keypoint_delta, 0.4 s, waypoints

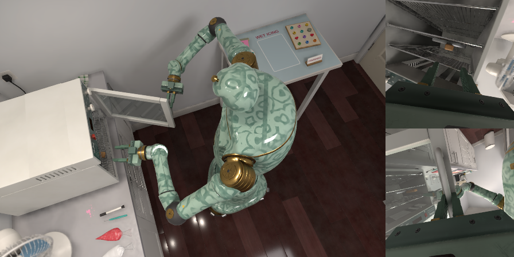R -212 1187 686, -19 25 -95, 98 0 -20, 12. L -451 1173 424, -99 12 4, -4 0 -100, 52. Base. Camera 1428, -7 91 42, 100 8 0

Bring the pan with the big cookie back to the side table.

R497501501510500498487501502 L487500512501500500500500500 B500500500
